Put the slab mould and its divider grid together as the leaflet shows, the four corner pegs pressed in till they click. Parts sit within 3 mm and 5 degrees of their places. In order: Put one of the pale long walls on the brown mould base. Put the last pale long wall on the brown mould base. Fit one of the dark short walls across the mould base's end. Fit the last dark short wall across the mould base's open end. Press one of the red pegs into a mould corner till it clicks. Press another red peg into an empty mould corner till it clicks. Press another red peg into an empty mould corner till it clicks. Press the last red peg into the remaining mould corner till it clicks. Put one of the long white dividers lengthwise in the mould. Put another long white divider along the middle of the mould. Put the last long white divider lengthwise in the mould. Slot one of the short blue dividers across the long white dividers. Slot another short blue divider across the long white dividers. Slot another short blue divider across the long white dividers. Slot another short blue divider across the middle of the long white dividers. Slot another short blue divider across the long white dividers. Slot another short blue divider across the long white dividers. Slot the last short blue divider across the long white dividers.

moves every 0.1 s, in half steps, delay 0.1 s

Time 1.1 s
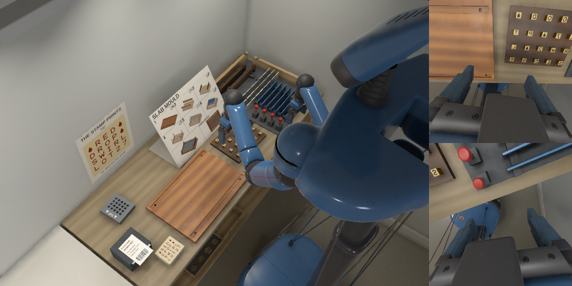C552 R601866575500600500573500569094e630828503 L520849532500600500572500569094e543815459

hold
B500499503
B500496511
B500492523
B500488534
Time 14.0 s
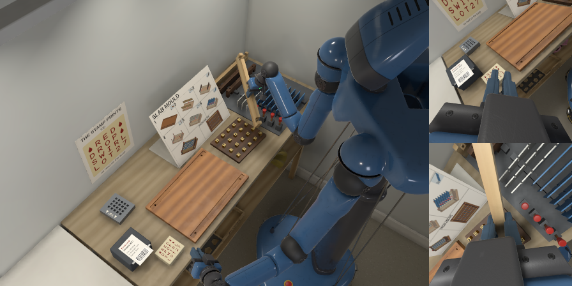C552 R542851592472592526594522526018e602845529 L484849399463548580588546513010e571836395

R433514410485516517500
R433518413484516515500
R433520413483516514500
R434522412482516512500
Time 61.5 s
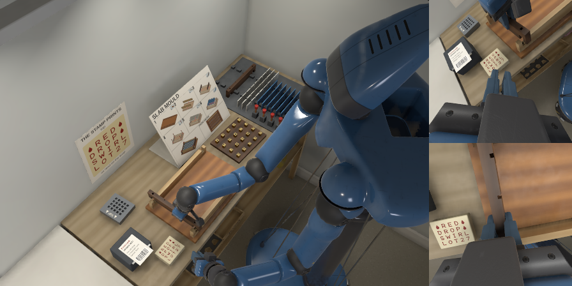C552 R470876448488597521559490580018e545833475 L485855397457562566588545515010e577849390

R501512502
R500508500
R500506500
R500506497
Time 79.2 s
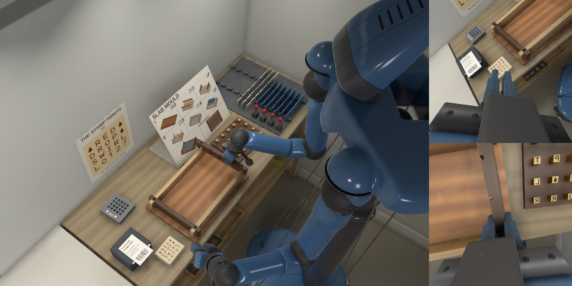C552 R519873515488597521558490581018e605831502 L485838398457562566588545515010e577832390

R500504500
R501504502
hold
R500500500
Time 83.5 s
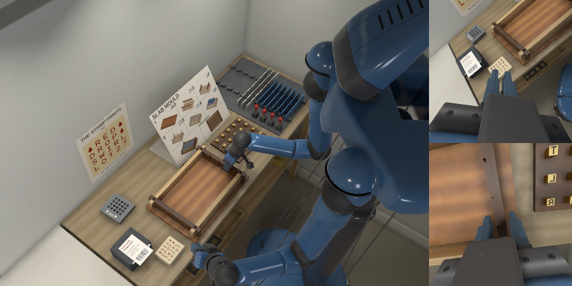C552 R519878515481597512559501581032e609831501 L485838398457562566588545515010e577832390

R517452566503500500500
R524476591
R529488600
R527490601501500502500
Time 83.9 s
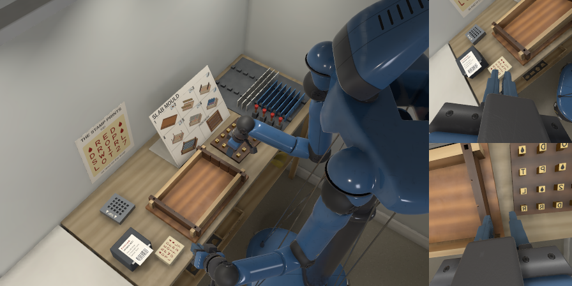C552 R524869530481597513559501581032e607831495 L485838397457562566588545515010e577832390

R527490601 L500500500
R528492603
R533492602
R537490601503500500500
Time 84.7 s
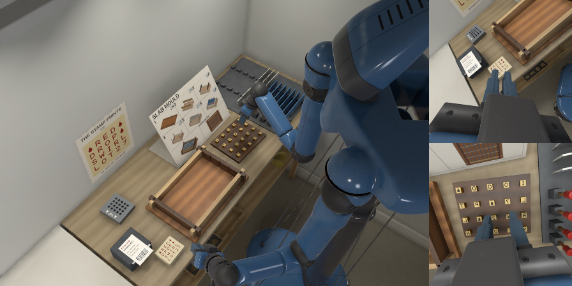C552 R540864574479597514559501581032e591832502 L485838397457562566588545515010e577832390

R551490592
R553490591
R548496582
R538502567501500502500
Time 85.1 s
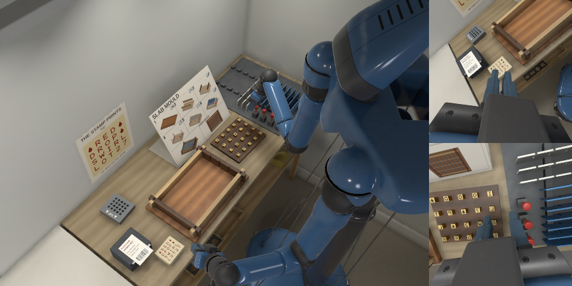C552 R552862594479597514559501581032e587832515 L485838397457562566588545515010e577832390

R524512542
R511516520
R503510507
hold
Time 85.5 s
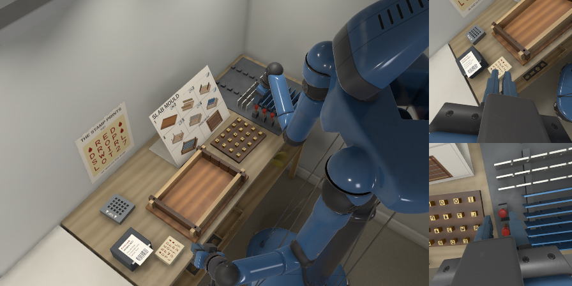C552 R557865602478596515559501581032e587831519 L485838398457562566588545515010e577832390

hold
hold
R500516500
R500534500
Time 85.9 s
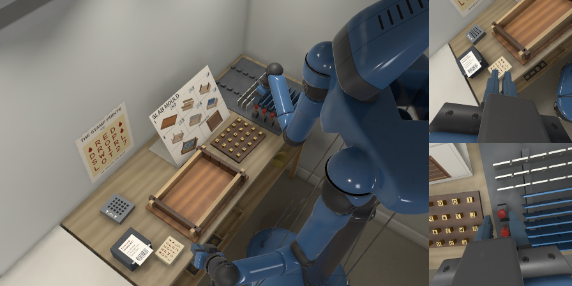C552 R557865602478596515559501581032e587831518 L485838397457562566588545515010e577832390

R498544501
R498544501
R499534498
R502520499
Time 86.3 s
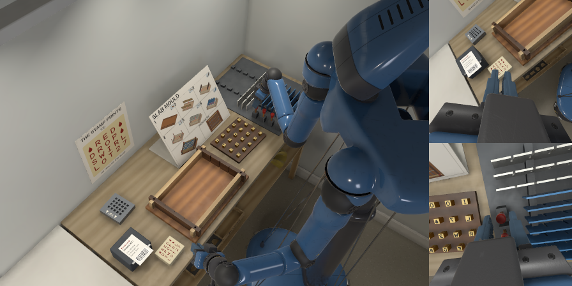C552 R556875602478596515559501581032e587831517 L485838397457562566588545515010e577832390

R502508499
hold
R500500500
hold
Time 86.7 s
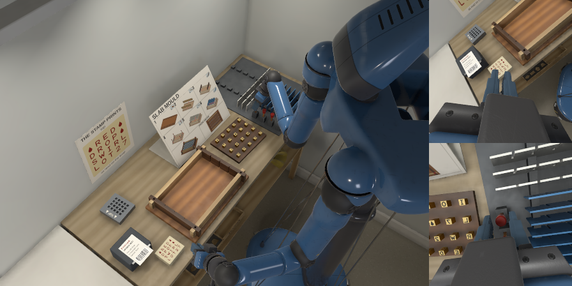C552 R556877602478596515559501581032e588831516 L485838397457562566588545515010e577832390

R500500500500500500468
hold
hold
hold
hold
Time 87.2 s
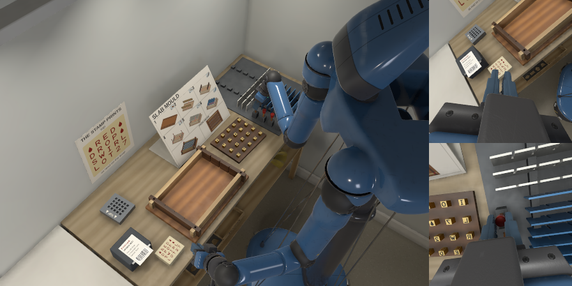C552 R556877602478596515559501581018e588831516 L485838397457562566588545515010e577832390

hold
R500496500
R500478500
R500456500
R497432497
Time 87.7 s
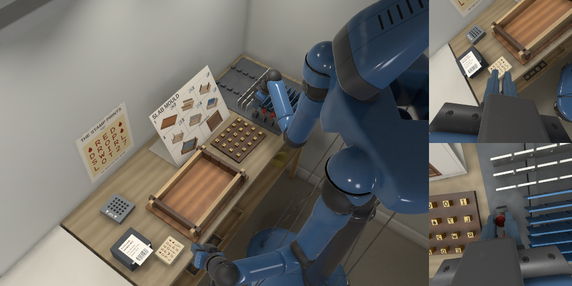C552 R556872602478596515559501581018e587831517 L485838398457562566588545515010e577832390

R492420491500498500500
R472438468500488500500
R451464445499480498500
R437484428499476498500
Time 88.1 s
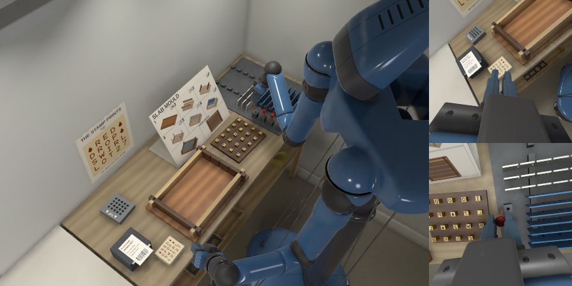C552 R550858595478596514552500585018e586831517 L485838398457562566588545515010e577832390

R432496421498474501500
R429500418498472501500
R429498418498472501500
R429498418498472501500
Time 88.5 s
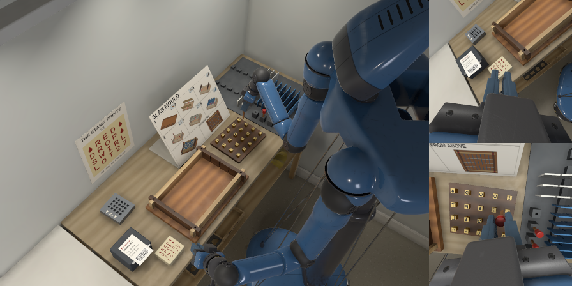C552 R534857578475597509534500594018e587832510 L485838397457562566588545515010e577832390

R429500418498472501500
R428498419500472503500
R428498419498472501500
R429500418500474500500
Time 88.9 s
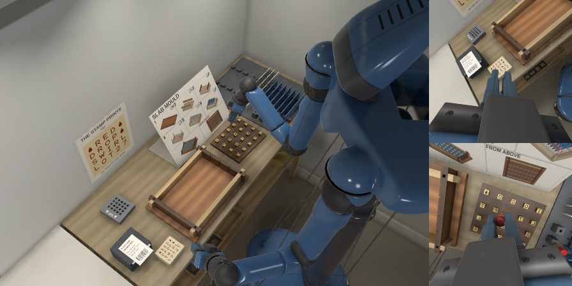C552 R518857560474597503513500599018e586832507 L485838398457562566588545515010e577832390

R429500418500474500500
R429498418498472501500
R429498418498472501500
R429498418498472501500
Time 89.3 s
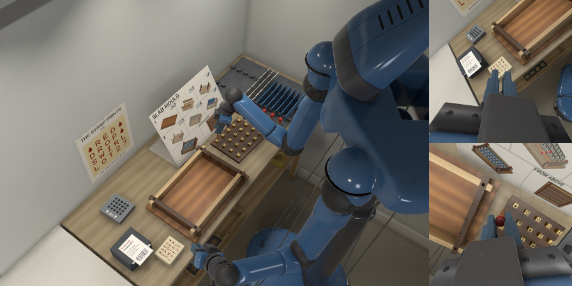C552 R503857542474597498493500600018e582832507 L485838397457562566588545515010e577832390

R429498418498472501500
R429498418498472501500
R428498419498472501500
R428498419498472501500
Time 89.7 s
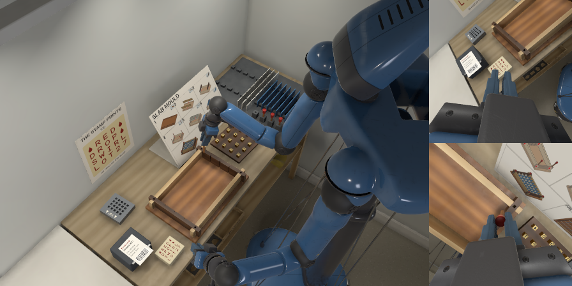C552 R489857526475597493474500597018e575831508 L485838398457562566588545515010e577832390

R429498418498472501500
R429498418498472501500
R429498418498472501500
R429498418498472501500
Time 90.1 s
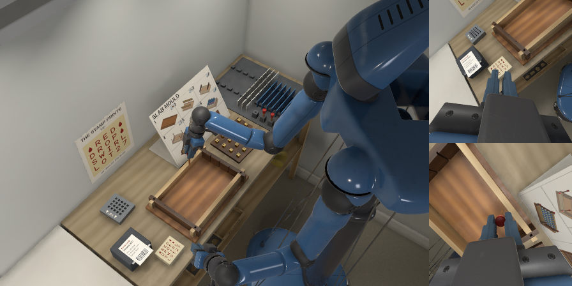C552 R471856506478597487452501588018e559827506 L485838398457562566588545515010e577832390

R429498418500474500500
R429498418500474500500
R431496420498472501500
R429496421500472503500
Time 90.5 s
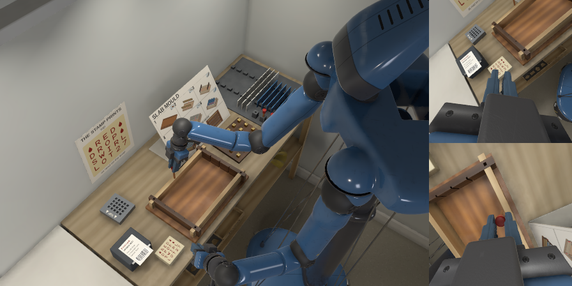C552 R455856488481597482435501576018e544819501 L485838397457562566588545515010e577832390

R430498423500474503500
R437500428498476501500
R446502436498478501500
R463510458501484502500
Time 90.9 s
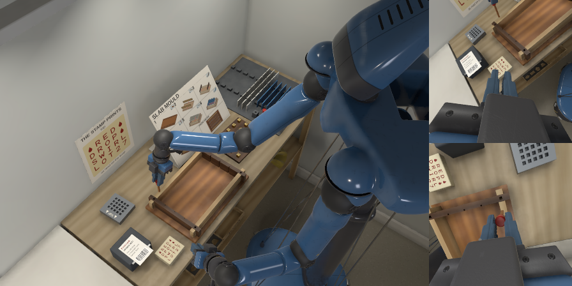C552 R441857472485596479422501562018e529808495 L485838397457562566588545515010e577832390

R480518478501492502500
R491514492
hold
R500502503
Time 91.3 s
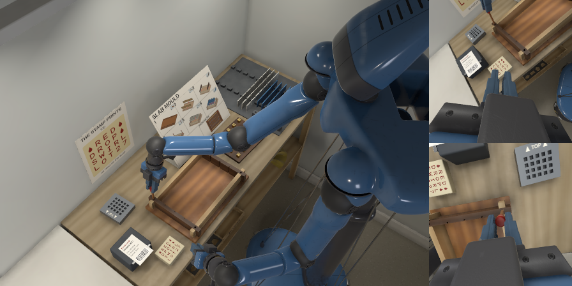C552 R438859469485597479419500559018e526805493 L485838397457562566588545515010e577832390

R501502502
hold
hold
R500502500497500500500
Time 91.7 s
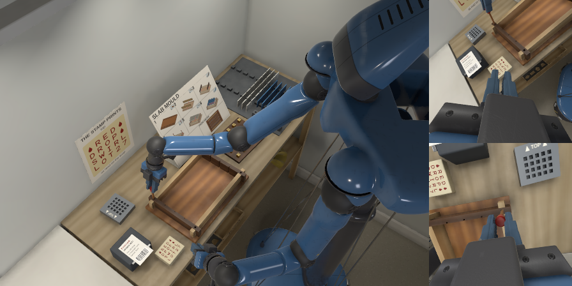C552 R438860469485596479419500559018e527805493 L485838397457562566588545515010e577832390

R500504503496500498500
R500506503
R500506500499500498500
R500504500
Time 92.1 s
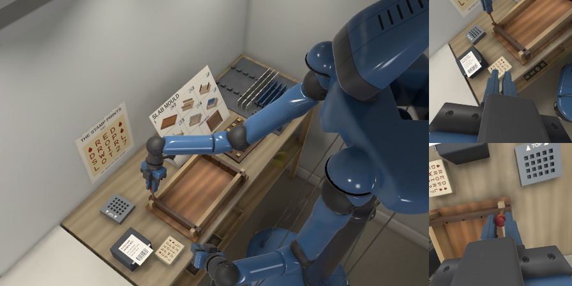C552 R438861469486596477419503559018e526805494 L485838398457562566588545515010e577832390

R500504500
R500506500
R502506499
hold
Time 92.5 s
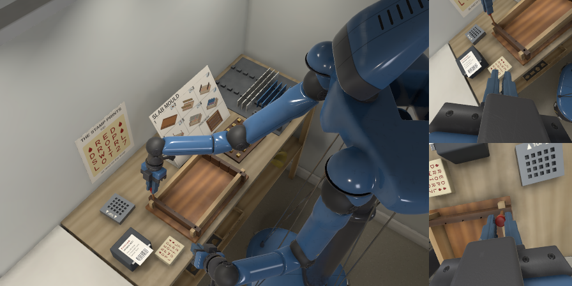C552 R438862469486596477419503559018e526805494 L485838397457562566588545515010e577832390

R500500500
R500500500
hold
R500502500
R500512500
R500522500
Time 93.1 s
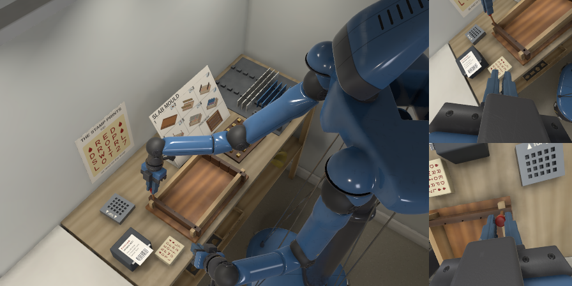C552 R438863469486596477419503559018e526804494 L485838397457562566588545515010e577832390

R500522500
R501518502
R501514502
R501514502
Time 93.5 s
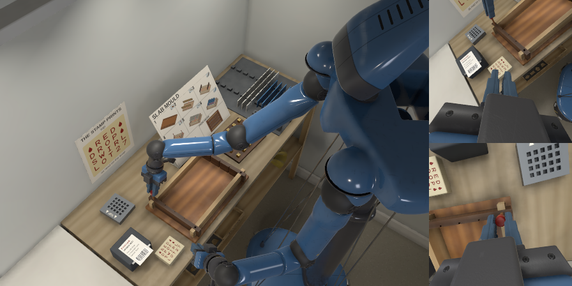C552 R438867469486596476419503559018e526804494 L485838397457562566588545515010e577832390

R501516502
R500520500
R500526500500500500500
R501534502
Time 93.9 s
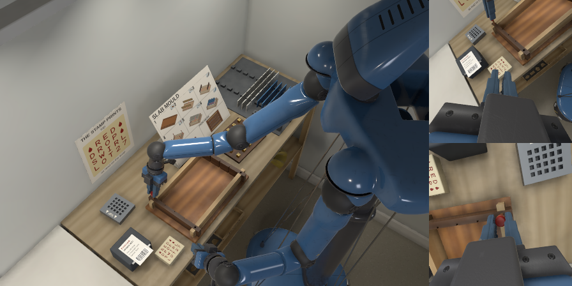C552 R438870469485596476419502559018e525804494 L485837397457562566588545515010e577832390

R504544502
R504546502
R504542502
R504536502
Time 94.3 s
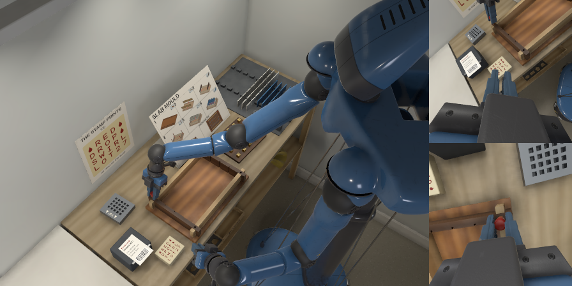C552 R438876470485596476419502559018e524802494 L485837397457562566588545515010e577832390

R503524500
hold
hold
hold
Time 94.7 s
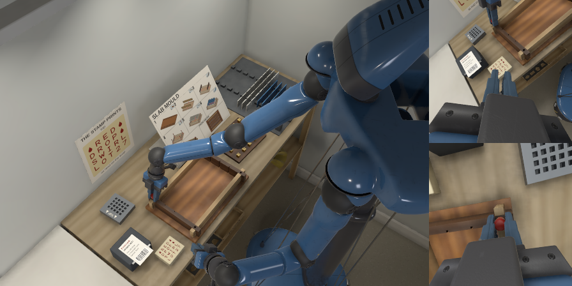C552 R438878470485596476419502559018e523802494 L485838397457562566588545515010e577832390

R503508500502500499510
hold
hold
hold
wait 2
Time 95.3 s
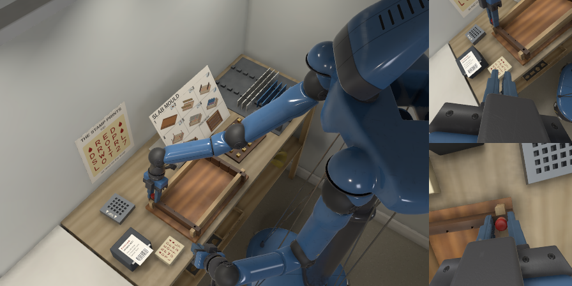C552 R439878469485596477419502559027e524802493 L485837397457562566588545515010e577832390

R497502503
R497492503497498500500
R496488501
hold
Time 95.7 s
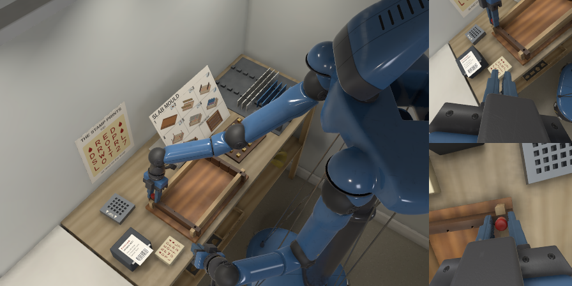C552 R438878470485596476419503559028e524802494 L485838397457562566588545515010e577832390

hold
hold
hold
R500500500498500501472
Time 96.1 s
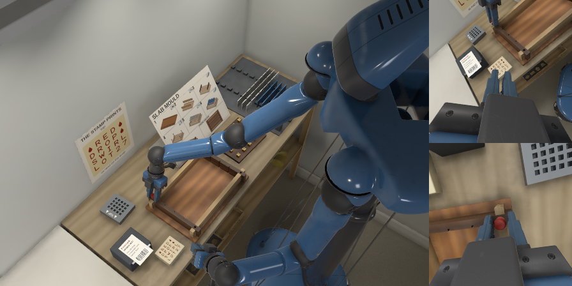C552 R438877469486596476419503559028e524802494 L485838397457562566588545515010e577832390

hold
hold
hold
hold
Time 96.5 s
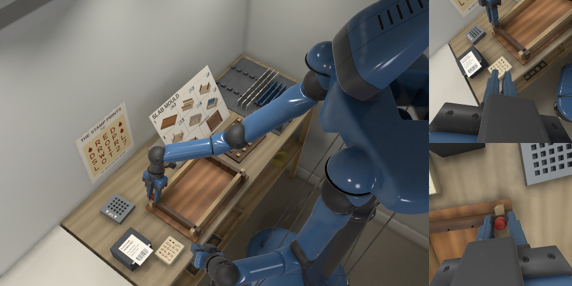C552 R438877469485596475419503558024e524803494 L485838398457562566588545515010e577832390

hold
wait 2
R501504502
R503510500502500499500
R503516500
